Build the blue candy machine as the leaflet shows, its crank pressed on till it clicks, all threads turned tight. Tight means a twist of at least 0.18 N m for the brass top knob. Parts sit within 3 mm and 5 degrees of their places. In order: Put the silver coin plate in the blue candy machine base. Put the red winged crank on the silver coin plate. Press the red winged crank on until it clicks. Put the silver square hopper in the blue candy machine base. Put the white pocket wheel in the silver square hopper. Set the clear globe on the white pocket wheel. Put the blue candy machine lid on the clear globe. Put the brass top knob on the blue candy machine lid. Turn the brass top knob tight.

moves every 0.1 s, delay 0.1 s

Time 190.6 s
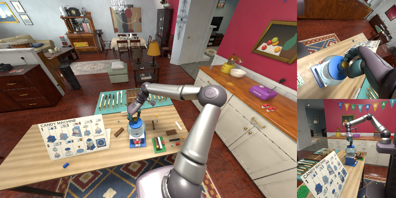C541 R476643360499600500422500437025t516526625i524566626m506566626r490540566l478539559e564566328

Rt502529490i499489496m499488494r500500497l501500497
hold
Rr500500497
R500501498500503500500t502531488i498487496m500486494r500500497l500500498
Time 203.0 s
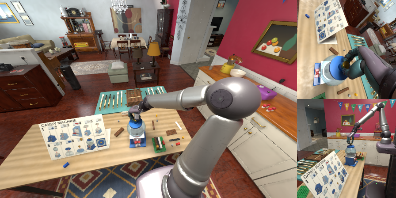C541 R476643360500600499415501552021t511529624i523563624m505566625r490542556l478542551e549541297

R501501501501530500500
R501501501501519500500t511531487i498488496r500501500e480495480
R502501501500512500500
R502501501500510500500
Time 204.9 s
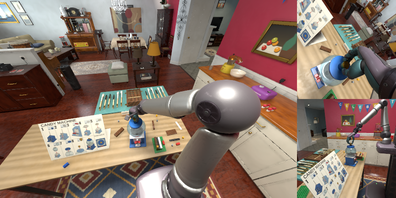C541 R476643360500600500436500577024t512527624i524564625m506567625r490543556l478542551e536536286

Rt502492500i500509500m500508500r500498503l501498502
Rt502493500m501505500r500499503l500499503
Rt502496500i500504500r500498506l501498506
Rr500500504l500499504
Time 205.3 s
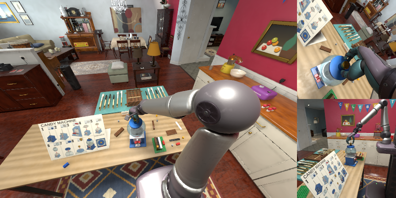C541 R476643359500600500436500577039t514520624i524573625m506574625r490542559l478541553e536536285

Ri500500501r500499503
Rt501501501r500500502l500500502
Rr500500502
Rr500500502
Rr500500502l500500501
hold
R500498499r500499501
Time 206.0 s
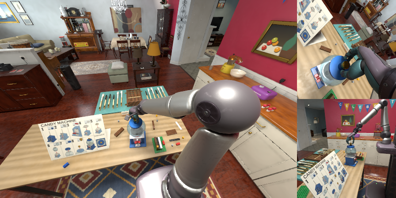C541 R476643359500600500436500577038t515520625i524573626m506574625r490541565l478540558e536536285

R500492499r500499501l501500501
R501482499
R503469499500501500500
R508459498500503500500t500491500i500509500m500508501
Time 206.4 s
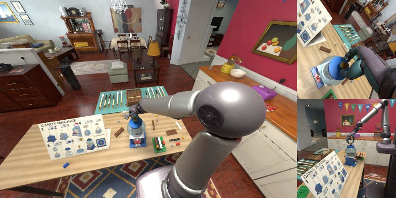C541 R476639359500600500436500577038t515520625i524573626m507574625r490540566l479540559e536536283

R516453496500506500500t500479500i500521500m500520501
R524454494500509500500t500469498i499527500m500531500
R530460493500511500500i499521499
R530470493500511500500
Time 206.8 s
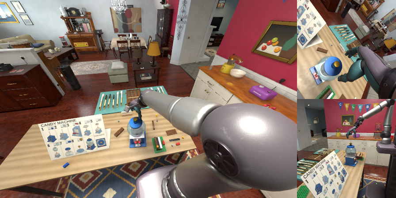C541 R483623358500600500443500583095t515492624i524601626m507602626r490540566l479540559e530534263

R526480495500509500500i500505498
R519489496500507500500
R511495498
hold
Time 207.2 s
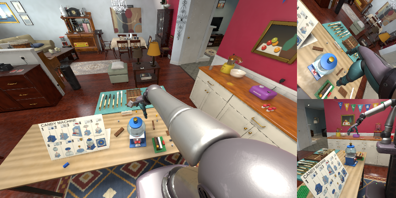C541 R489617357500600500451500587096t515488623i523602625m507606625r490540566l479540560e527535255

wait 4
R502501501
hold
hold
R501501500
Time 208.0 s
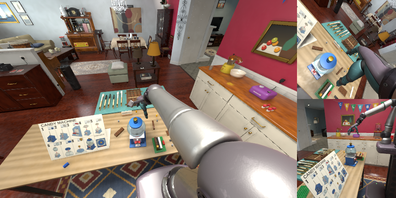C541 R490617357500600500451500587096t515488623i523602626m507606625r490540566l479540560e526535254

hold
hold
hold
hold
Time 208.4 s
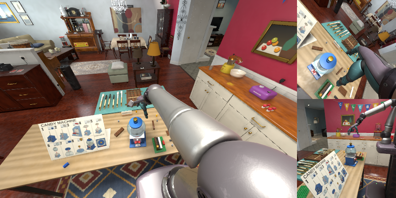C541 R490617357500600500451500587096t515488623i523602626m507606625r490540566l479540560e526535255

hold
hold
hold
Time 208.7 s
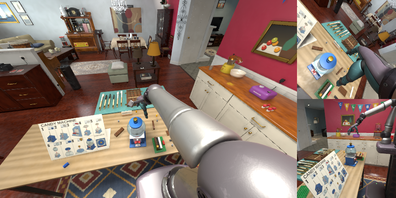C541 R490617357500600500451500587096t515488623i523602626m507606625r490540566l479540560e526535255

hold
hold
hold
hold
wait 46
done
